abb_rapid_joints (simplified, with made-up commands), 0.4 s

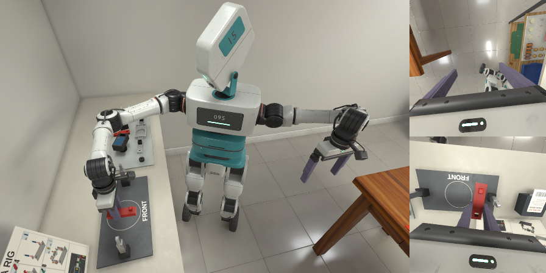R joints 92 43 -82 73 -91 99 98, 555 -313 208, 1 0 -100, 93 37 1, 29. L joints 168 79 -136 112 -66 115 -119, 313 414 350, 0 0 -100, 48 -88 0, 128. Torso joints 400. Base. Camera 907 63 989, -73 -12 -67, -20 98 4
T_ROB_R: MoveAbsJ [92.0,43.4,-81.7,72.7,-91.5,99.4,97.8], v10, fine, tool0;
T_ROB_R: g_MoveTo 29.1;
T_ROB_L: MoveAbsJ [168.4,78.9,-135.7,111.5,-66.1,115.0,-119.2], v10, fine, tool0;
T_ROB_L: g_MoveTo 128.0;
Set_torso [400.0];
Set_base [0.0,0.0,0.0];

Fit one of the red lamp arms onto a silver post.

T_ROB_R: MoveAbsJ [92.0,43.3,-81.7,72.6,-91.3,99.8,97.8], v300, fine, tool0;
T_ROB_R: g_MoveTo 0.0;
T_ROB_L: MoveAbsJ [168.8,79.2,-135.4,111.9,-65.9,115.5,-118.7], v80, fine, tool0;
Set_base [43.5,1.5,4.3];
